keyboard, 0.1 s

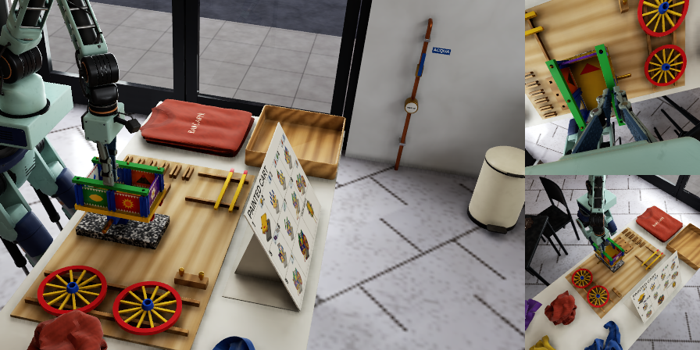R -314 851 1188, 0 100 0, -20 0 -98, 9. Base. Camera 1070, 4 57 82, 100 -7 0

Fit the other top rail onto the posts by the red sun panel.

> f2
